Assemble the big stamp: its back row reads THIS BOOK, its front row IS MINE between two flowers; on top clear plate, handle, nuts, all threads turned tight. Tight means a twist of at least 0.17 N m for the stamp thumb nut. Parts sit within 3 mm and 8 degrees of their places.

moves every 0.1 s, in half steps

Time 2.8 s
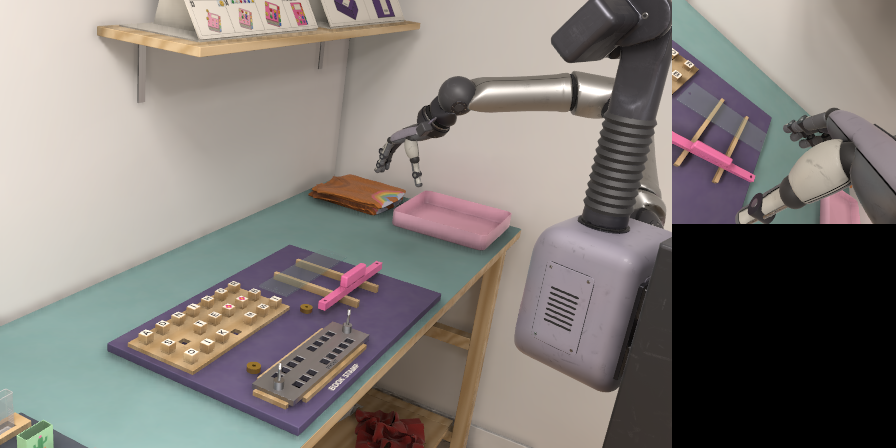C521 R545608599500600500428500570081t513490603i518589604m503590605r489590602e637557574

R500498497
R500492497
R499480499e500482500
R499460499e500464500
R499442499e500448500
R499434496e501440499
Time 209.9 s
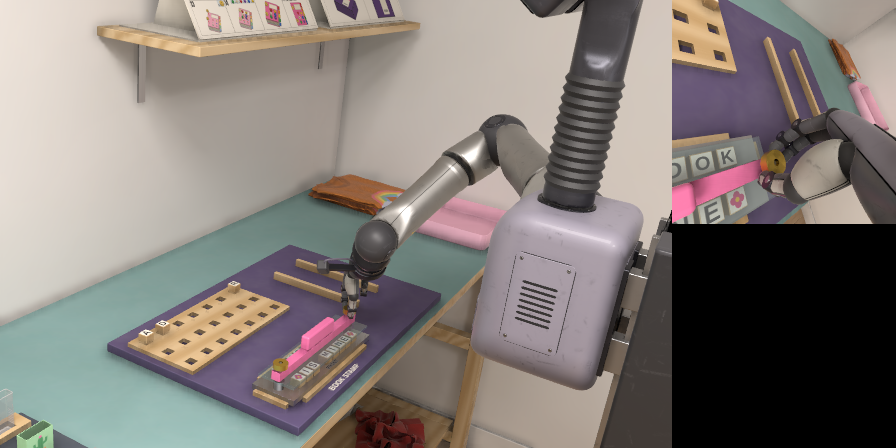C521 R527663561500600499500501600018t512523604i520554605m505553605r492534550e585579569

R500498496502640499500t502511497m500494498r500500498
R500498496500648500500r500501498
R498498496500652500500
R498498496499654498500
R498498496499656498500
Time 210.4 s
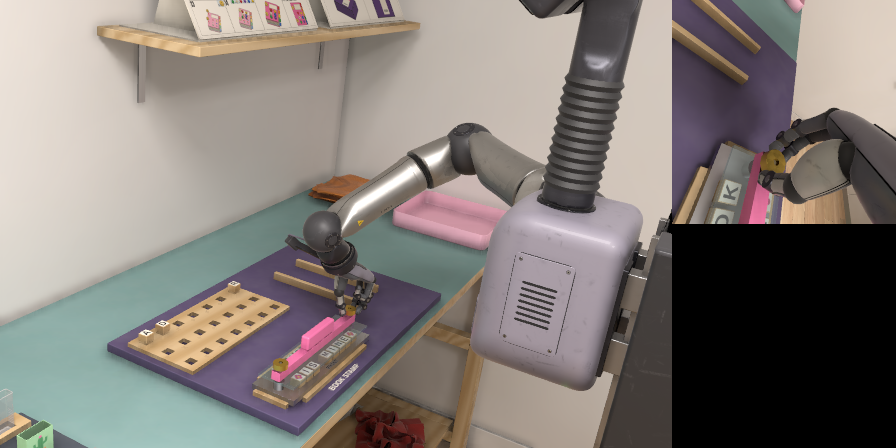C521 R527663561499600500584501555017t513523604i520554605m505553605r492535548e570583565

R500498496500656500500r500501499
R501498497500656500500
R501498497500654500500e516530509
R501498497499656498500
R501498497499656498500
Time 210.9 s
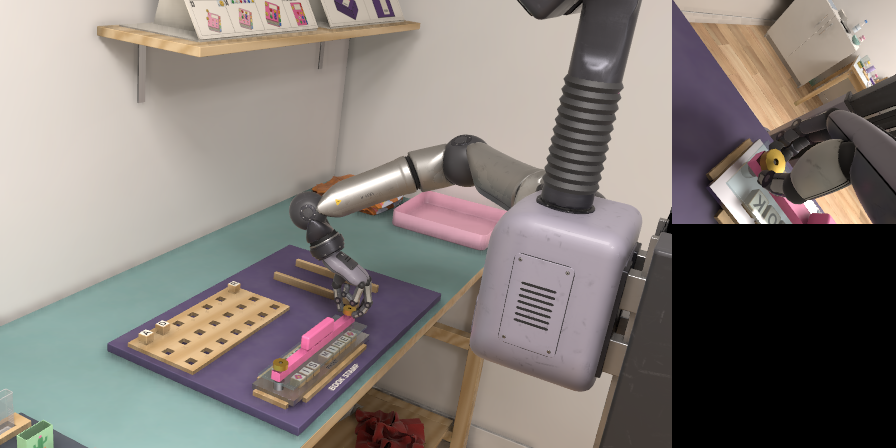C521 R527663561500600500589500455017t513523604i520554605m505553605r492536547e570588565

R501498497499656498500
R501498497500654500500
R501498497500654500500
R501498497500654500500
R501498497500652500500
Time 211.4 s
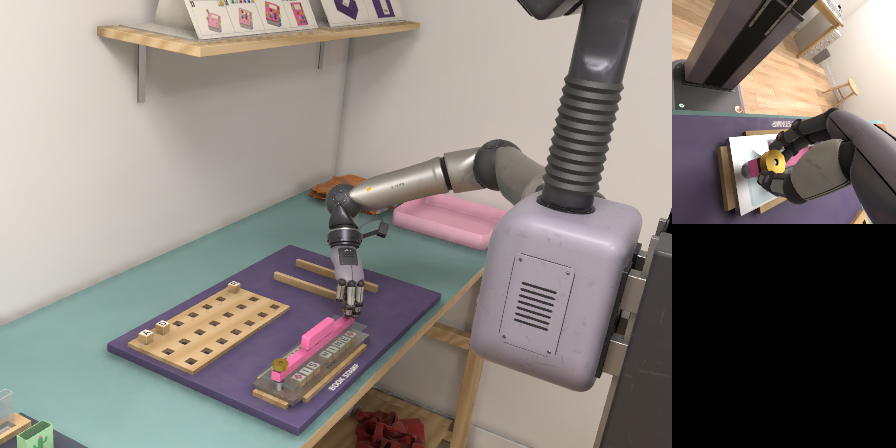C521 R527664561500600501507501400017t513523604i520554605m505553605r492536547e586590569

R501498497498640501500t501508498i499497499m500496498
R501498497498608501500t500503500i500499500m500498500
R501498497498566501500t500499500i500501500m500501500
R500498496500504500500t501498500i500502500m500502500
R500498496500446500500t501497500i500504500m500503500
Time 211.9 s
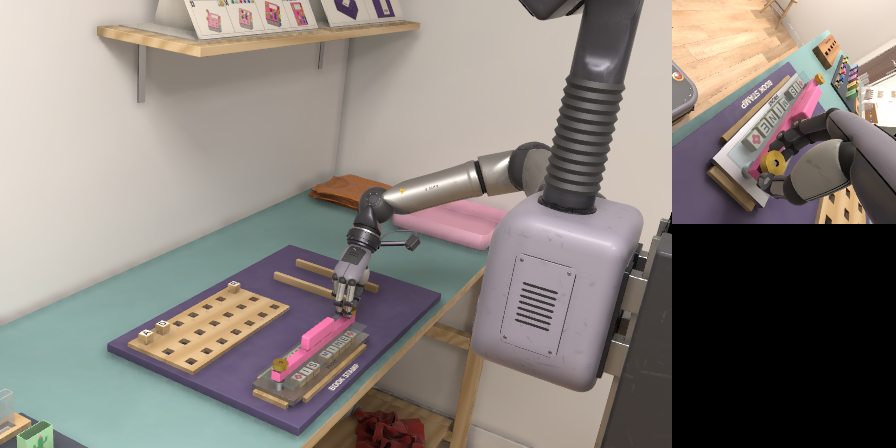C521 R527663561501600500456500410022t512521604i520555605m505555605r492536547e601589570

R501496497500398500500t501496500i500505500m500504500
R498494496500370500500t500495500i500506500m500507500r500499504
R499494498500354500500t500497500r500498505
R498494496500348500500r500498506
R499496498500346500500r500499505
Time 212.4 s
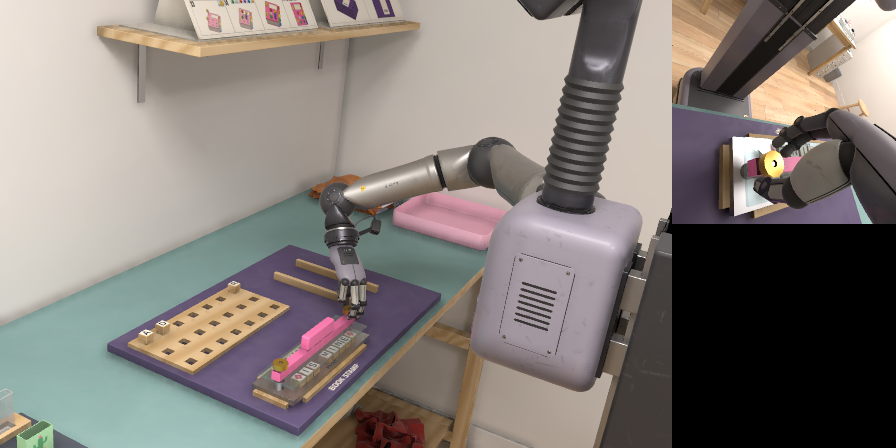C521 R527663561500600500531500405032t513517604i520562605m505562605r492534552e583589569

R499496498500344500500
R499496498500344500500r500500502e433498481
R499496498502344499500
R499496498502346499500r500500501
R501498497502346499500
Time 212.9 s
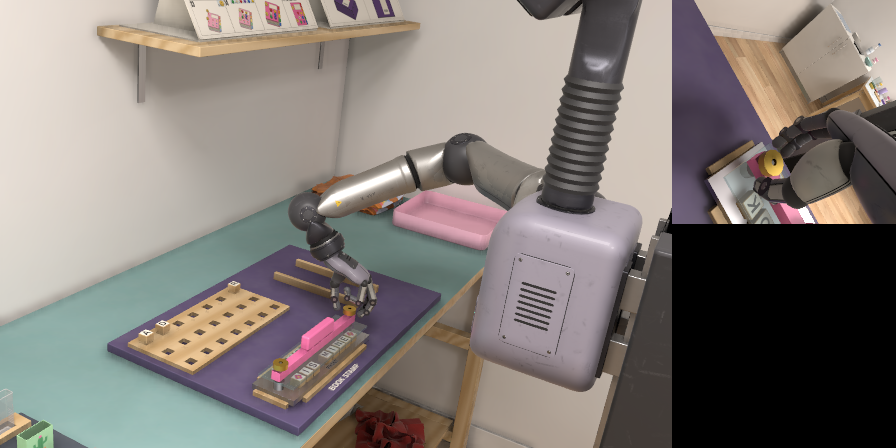C521 R527663561499600500599501488033t513516604i520562605m505562605r492534555e570588565

R501498497502346499500
R501498497502346499500
R499496498502346499500e527472508
R501496497502346499500
R500498496502348499500
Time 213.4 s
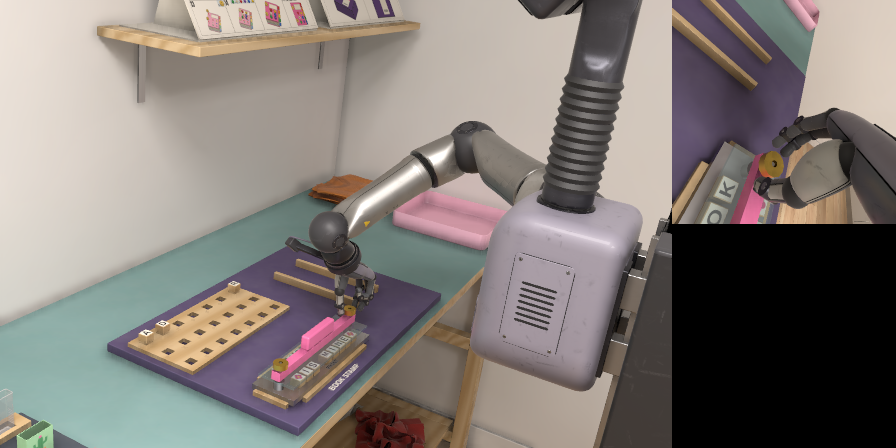C521 R527663561499600500560500580033t513516604i520562605m505562605r492534556e572582566

R500498496500352500500
R500498496500360500500e586486518
R500500496500366500500t500503500i500498500m500498500
R500502496502372499500t500505499m500498499
R500502496502382499500t500503500i500497500m500497500
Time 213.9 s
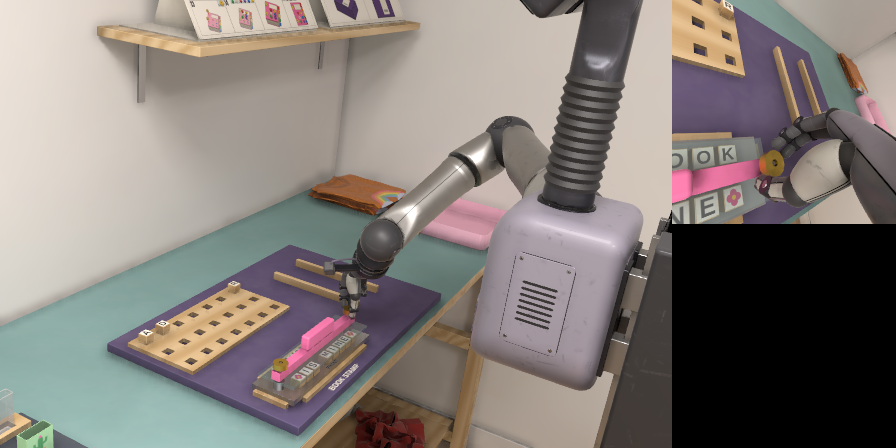C521 R527663561500600499473501596028t513519604i520560605m505560605r492534556e588579569

R500502496502404499500t500510500i500490500m500490500e595514504
R500502496501430502500t500502500i500499500m500499500
R501500497501458502500t500501500i500498500m500498500
R499500498t500501499i500498499m500498499
Rt500506499i499495499m500495499r500500499
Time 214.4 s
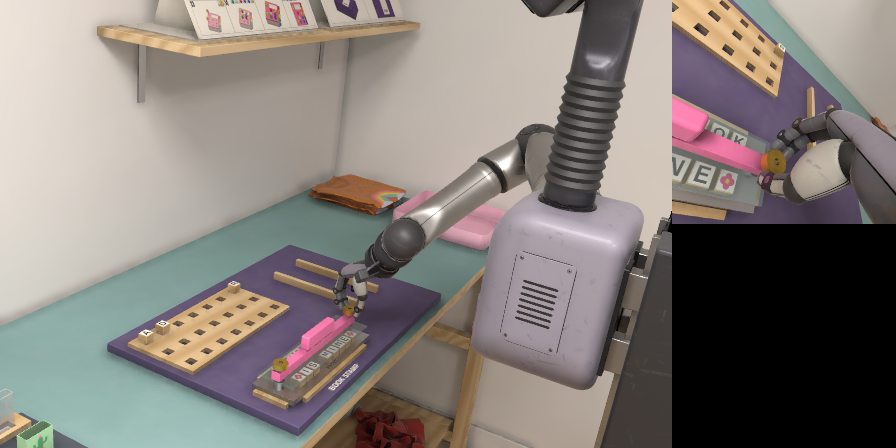C521 R527663561500600500438500578020t513523604i520556605m505556605r492534556e601581570

Rt501510498i499493499m500493498r500500497
Rt501511497i499494499
hold
R501498497500506500500r500500498
R499500498500534500500r500500498
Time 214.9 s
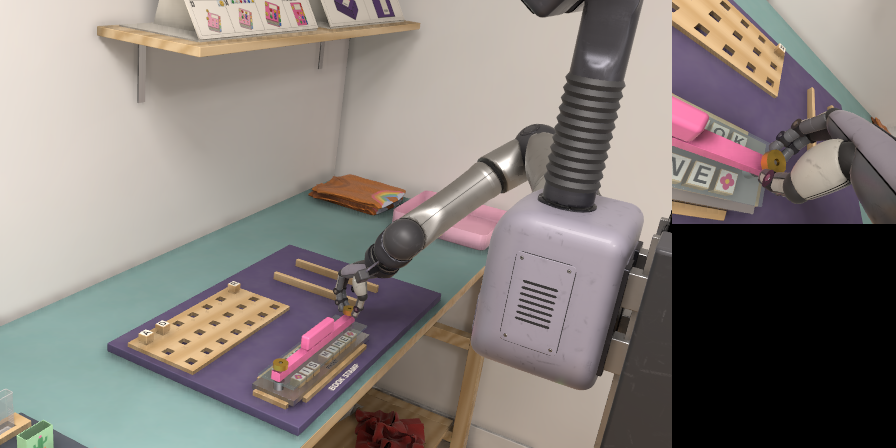C521 R527663561499600500439500579018t513525604i520554605m505555605r492534552e602581570

R499500498499566498500t500506499i499497499m500496499r500500498
R499500498499596498500r500500498
R499498498500612500500r500500498
R501498497502624499500r500500498
R501498497502632499500e401514484
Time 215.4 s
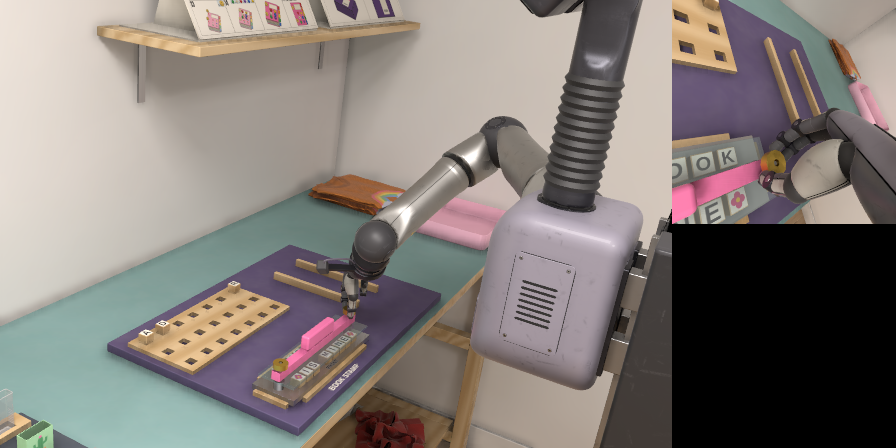C521 R527663561500600499491501600018t512524604i520554605m505555605r492534549e585579569

R500498496502640499500t502509498i500496499r500501499
R500498496502646499500t502511497i500495499m500496499r500501499
R500498496500652500500
R498498496500654500500t503512497i499494499m500496499r500501499
R499498498500656500500
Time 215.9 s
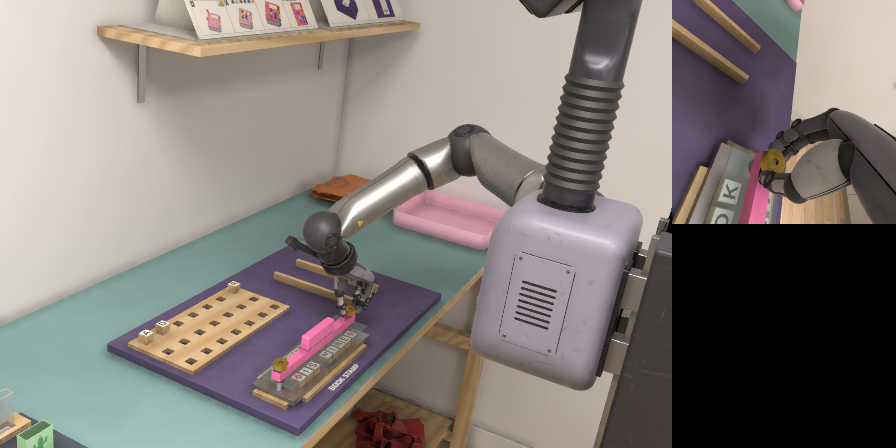C521 R527663561499600500584500555017t511524604i520554605m505554605r492535548e571584565

R499498498500656500500
R499498498500656500500e501532502
R501500497500656500500
R501500497500656500500
R501498497500656500500
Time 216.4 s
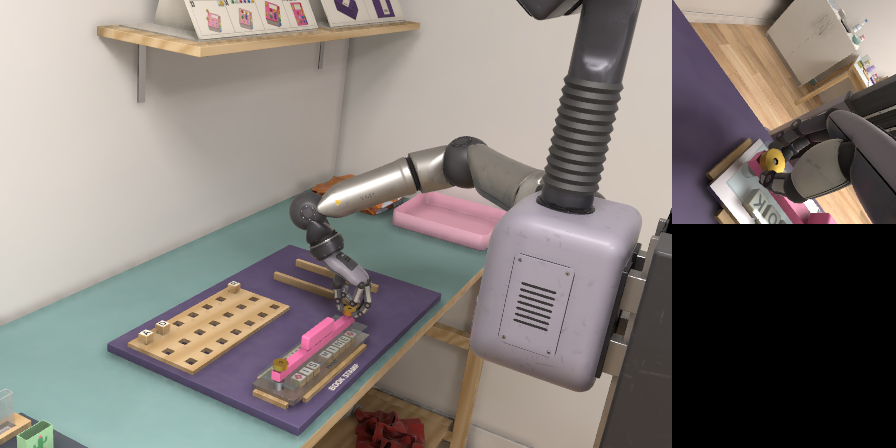C521 R527664560499600500593501464017t512524604i520554606m505553605r492536547e571589566

R501498497499656498500
R502498499499656498500t504511497i499494498r500501499
R502498499498656501500
R503498496500654500500
R503498496500650500500
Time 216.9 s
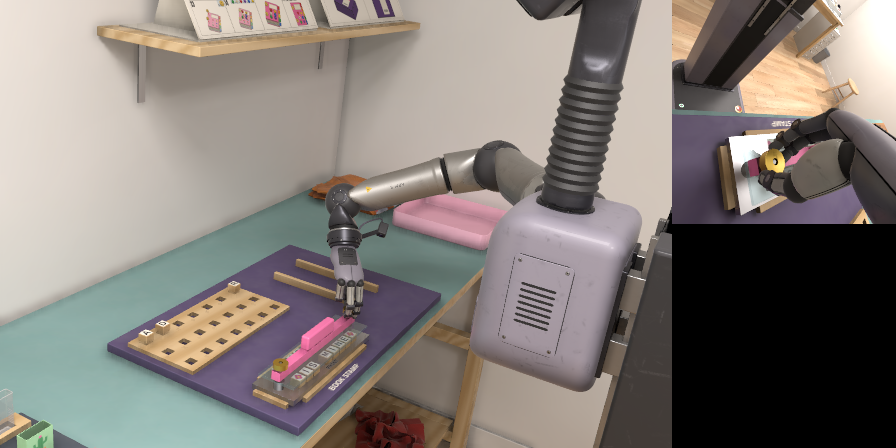C521 R527664561500600501506501400017t512524604i520554605m505553605r492536546e586590569

R503498496498640501500t503509498i499495499m500497499
R503498496498608501500t501503500i500499500m500499500
R503498496499566503500t500499500i500501500m500501500
R502498495501504502500t500498500i500502500m500502500
R500498496501446502500t501497500i500504500m500503500
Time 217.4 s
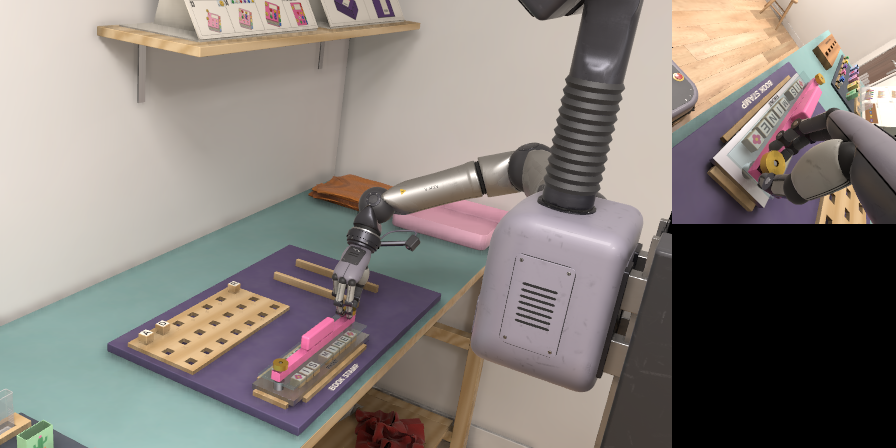C521 R527663561501600500456500410021t511521605i520555605m505555605r492536546e601590570

R500496496501398502500t501496500i500505500m500504500e420506499
R498494496500370500500t501494500i500506500m500507500r500499504
R499494498500354500500t501496500r500497505
R499494498500348500500r500498506
R499496498500346500500r500499505
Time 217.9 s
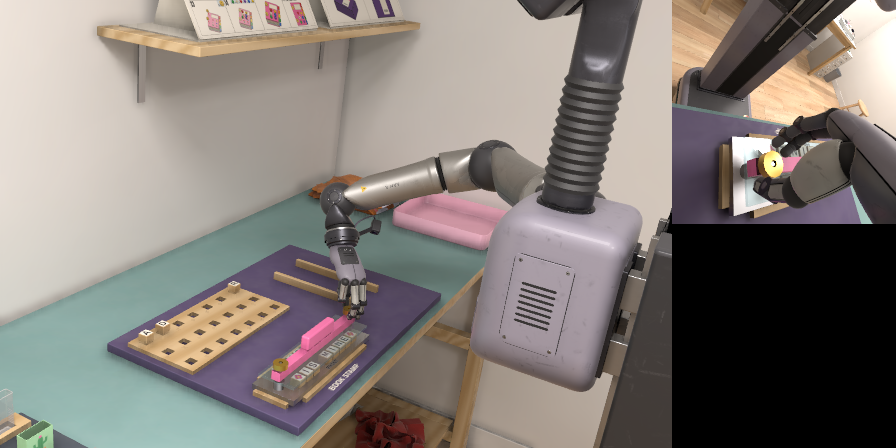C521 R527663560499600500531500405033t512516605i520562606m505562606r492534551e583590569

R499496498500344500500r500500504
R499496498501344497500
R501496497502344499500e447488485
R501498497502346499500
R501498497502346499500
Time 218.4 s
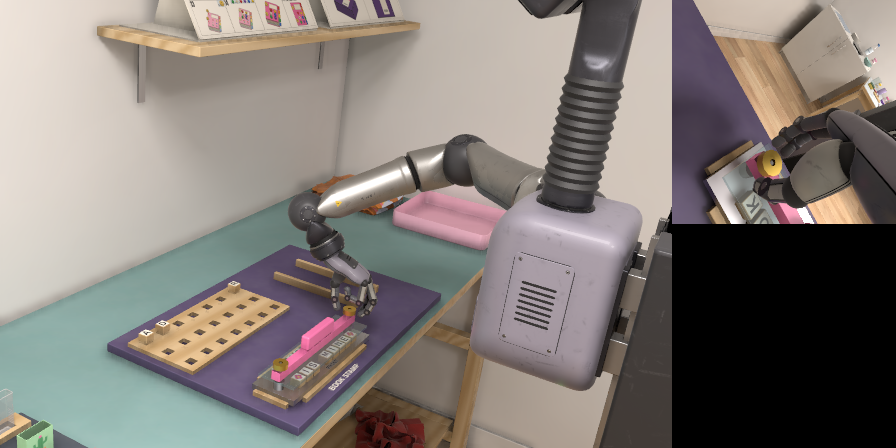C521 R527663560499600500599501488034t513516605i520562606m505562606r492534555e570588565

R500498500502346499500
R499498498502346499500
R499498498502346499500
R500498496500346500500e546476514
R500496496500348500500
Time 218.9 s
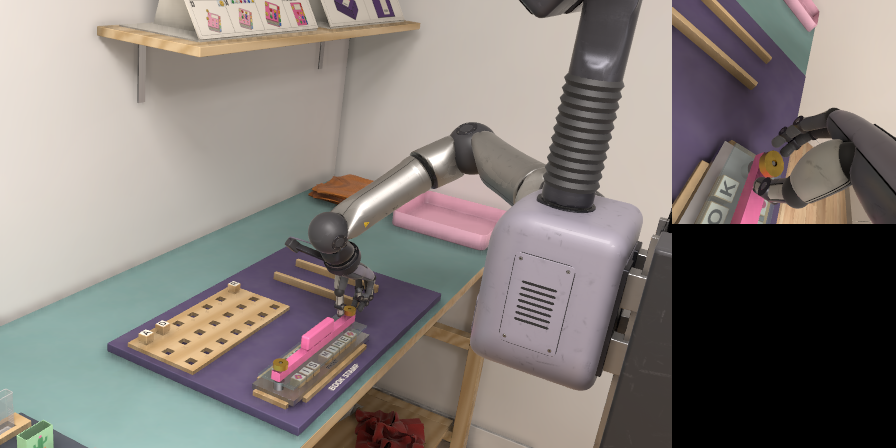C521 R527663561500600500561500580034t513516605i520562606m505562606r492534555e572583566

R500498496500352500500
R500498496500360500500
R500500496502366499500t500501500i499499500m500499500
R500500496502372499500t500506499i499497499m500497499
R500502496501380502500t500504500i500496500m500496500e615512507
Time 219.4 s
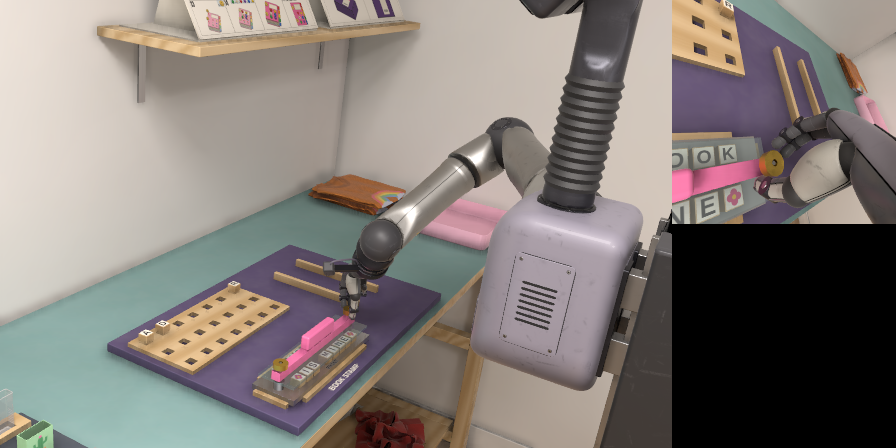C521 R527663561500600500473500596029t513519604i520560605m505561605r492534555e588580569

R500502496501404502500t500511500i500490500m500489500
R501502497501430502500t500502500i500499500m500499500
R499500498501460502500t500502500i500498500m500498500
R499500498500480500500t500501499i500497499m500498499
Rt500506499i500494499m500494499r500500499
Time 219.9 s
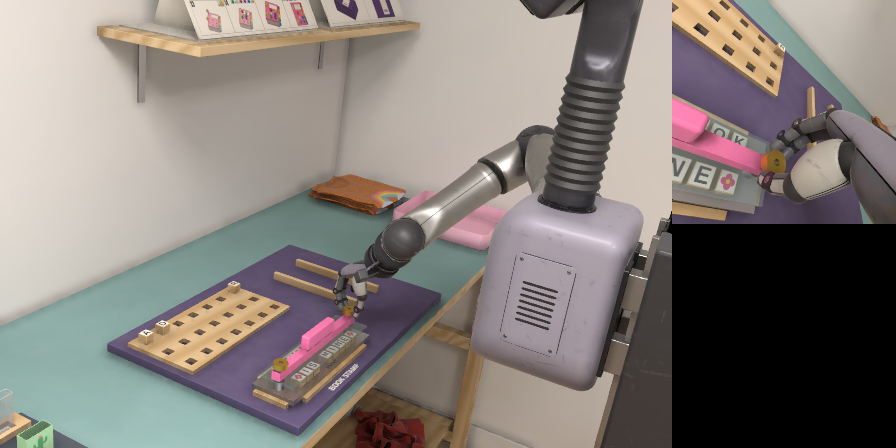C521 R527663560500600500439500579021t513523604i520556605m505557606r492534555e602582570

Rt501510498i499493499m500493498r500500497
Ri499495499
Rt500507498i499497499m500495498
R501498497500506500500r500500498
R501500497500532500500r500500498
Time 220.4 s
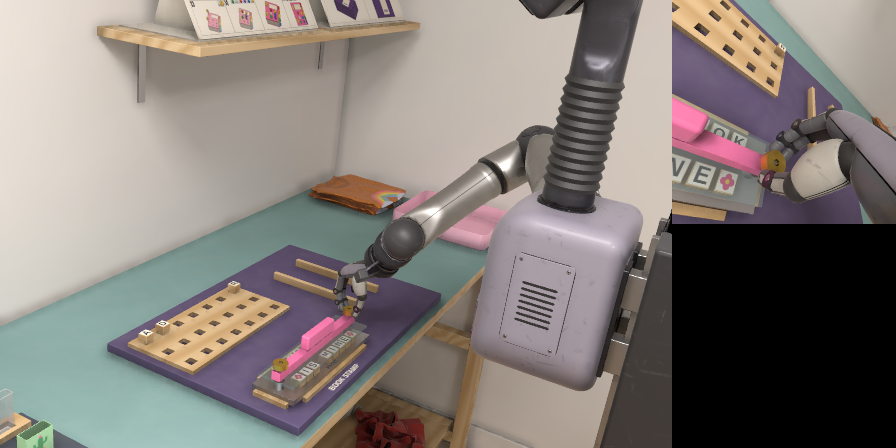C521 R527663561500600500439500579018t513524604i520554605m505555605r492534551e602582570

R501498497500566500500r500500498
R501498497500596500500
R501498497502614499500r500500498
R501498497502624499500e392506489
R501498497502632499500
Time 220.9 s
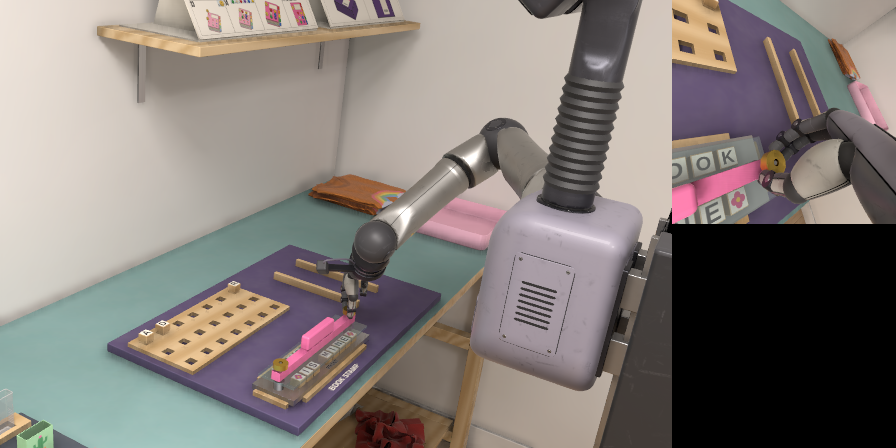C521 R527664561500600500500500600018t513524604i520554605m505555605r492534549e586580569

R501498497502640499500t501509498i499496499r500501499
R500498496500646500500t501511497i499495499m500495498
R500498496500652500500m500495498r500501499
R502498495500654500500
R502498495499654498500r500501499
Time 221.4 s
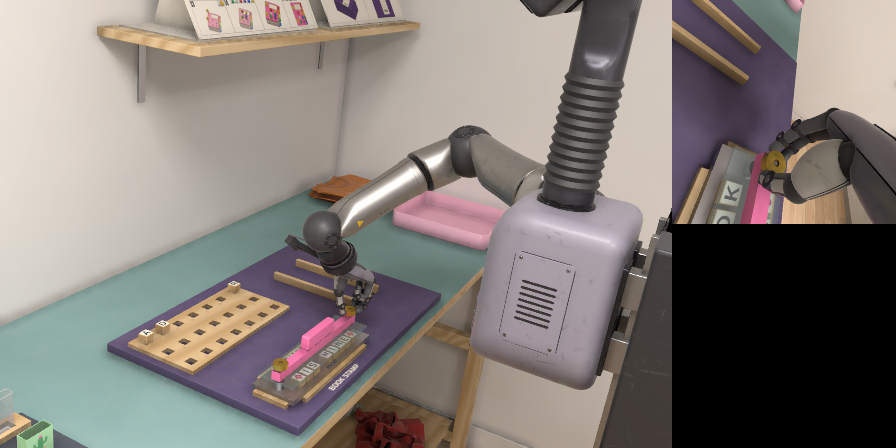C521 R527664561499600500578501563018t513524604i520553605m505555605r492535548e571584566

R502498495499654498500e482534496
R502498495499654498500
R500498496500656500500
R500498496500656500500
R500498496500656500500
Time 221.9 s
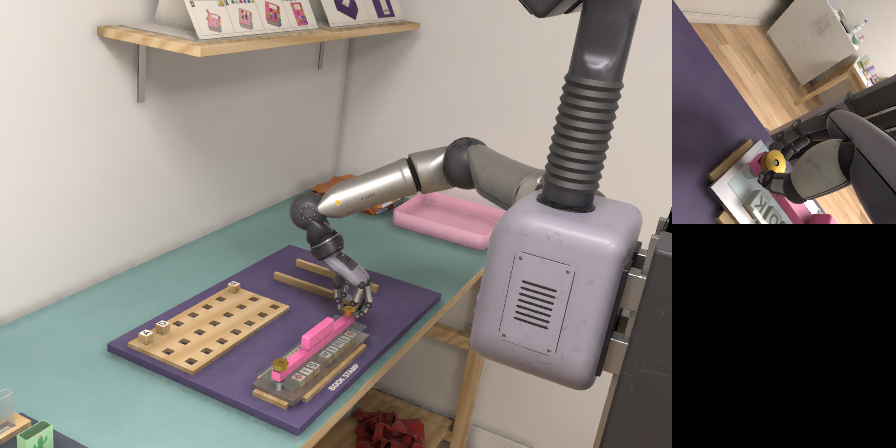C521 R527664561500600500589501455018t513524604i520554605m506555605r492536547e571590566

R500498496500656500500
R500498496499656498500
R500498496499656498500t500509498i500497499
R500496496500654500500t500508498m500496499
R501496497500650500500
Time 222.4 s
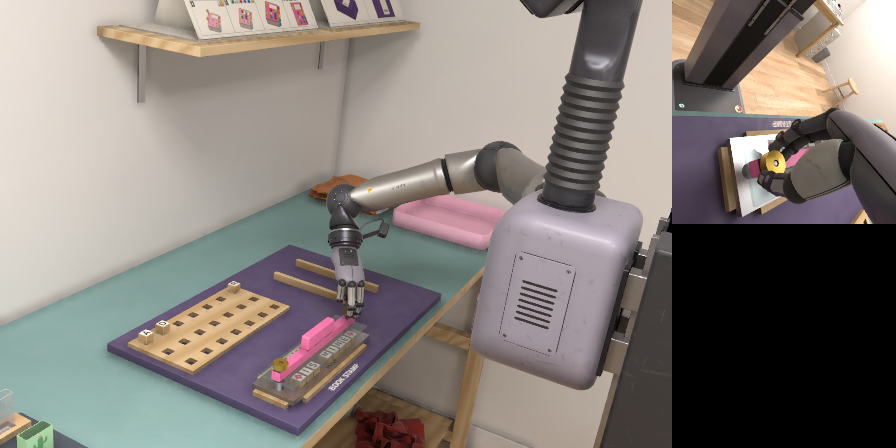C521 R527664561500600501516501401018t513523604i520553605m506554605r492536547e586591569

R501496497498640501500t500507498i499498499m500497499
R499496498498608501500t501503500i500499500m500499500
R499496498498566501500t501499500i500501500m500501500
R499496498498504501500t501498500i500502500m500502499e508506498
R499496498498446501500t501497500i500504500m500503499e458508502
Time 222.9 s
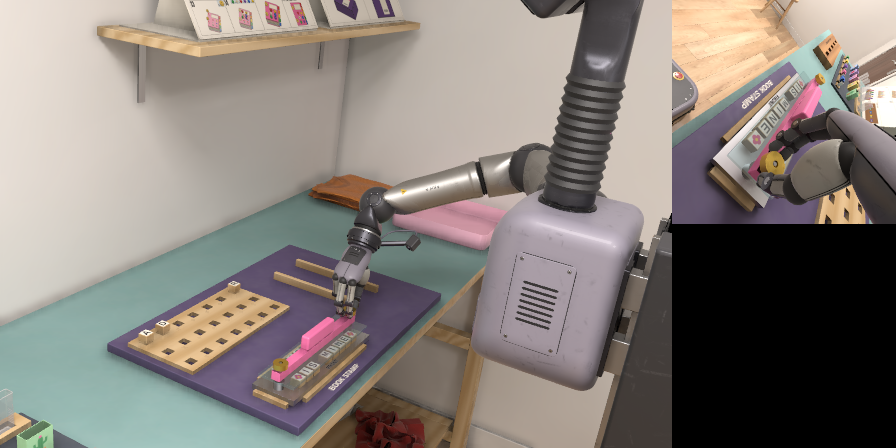C521 R527663560500600500456500410022t512521604i520555605m506556605r492536547e602590570

R499496498500398500500t501496500i500505500m500504500
R498496496500370500500t500496500i500506500m500505500r500499504
R498496496500354500500r500498505
R498494496500348500500r500498506
R501494497499346498500i500502500r500499504
